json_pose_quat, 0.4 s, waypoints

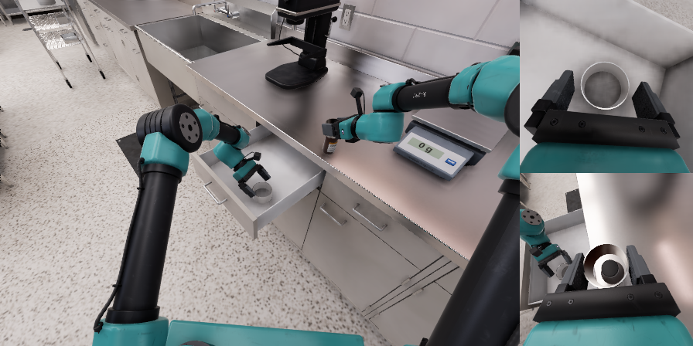R 711 -201 295, 71 50 -50, 58 -82 -1, 60. L 628 47 56, -41 -71 -57, -86 50 0, 94. Camera 49 5 762, 67 5 -74, 7 -100 0
{"right": {"position": [0.711, -0.201, 0.295], "rotation": [0.154, -0.825, -0.261, -0.476], "gripper": 0.060}, "left": {"position": [0.628, 0.047, 0.056], "rotation": [0.400, 0.441, -0.770, 0.231], "gripper": 0.094}}

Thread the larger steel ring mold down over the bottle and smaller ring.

{"right": {"position": [0.712, -0.202, 0.250], "gripper": 0.050}, "left": {"position": [0.623, 0.038, 0.029]}}
